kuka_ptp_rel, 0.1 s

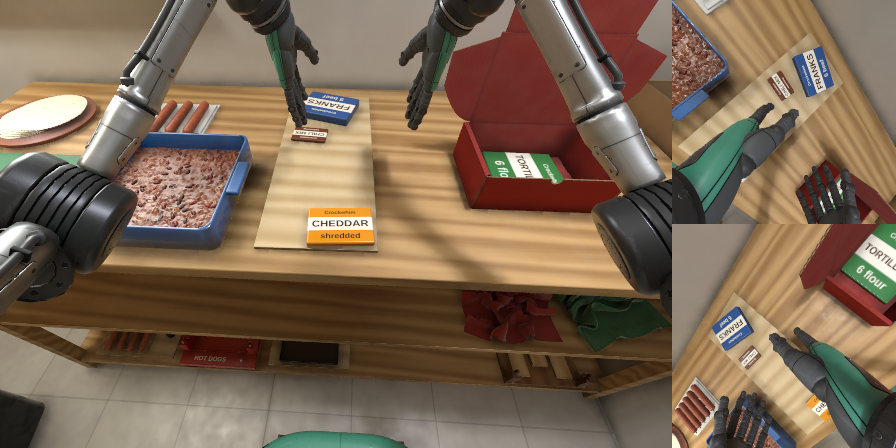R joints 75 18 -36 72 60 -93 122, 654 -39 1064, 18 87 -45, 29 -49 -83, 48, tips 69 88 87, 34 146 93, 5 156 100, -23 148 93, -49 124 82. L joints 75 14 -34 71 58 -93 120, 651 25 1064, 15 -89 -44, -31 -47 83, 49, tips 69 -88 87, 34 -146 93, 5 -157 98, -22 -146 97, -49 -124 82. Torso joints 240. Base. Head 3 43. Camera 137 7 1288, 64 3 -77, 4 -100 0

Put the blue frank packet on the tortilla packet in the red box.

R: PTP_REL {A1 0.09, A2 -0.14, A3 -0.08, A4 -0.17, A5 -0.07, A6 0.03, A7 0.01}
R: GRIP(47.6)
L: PTP_REL {A1 -0.03, A2 0.07, A3 0.06, A4 -0.07, A5 0.06, A6 0.03, A7 -0.12}
SET_base({forward 8.4, left -0.7, turn_left -0.03})
